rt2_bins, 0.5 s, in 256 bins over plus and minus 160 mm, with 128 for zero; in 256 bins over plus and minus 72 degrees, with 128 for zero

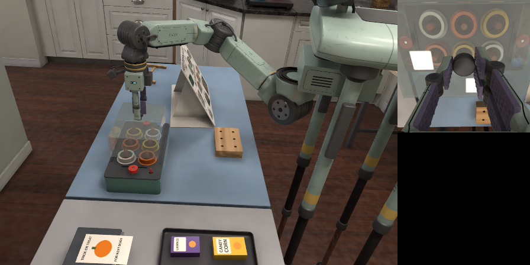R 699 148 207, 0 0 -100, 21 -98 0, 28. Base. Camera 326 943 710, 17 -81 -55, -97 -24 5

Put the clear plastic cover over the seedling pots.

0 129 128 107 128 128 128 211 128 128 128
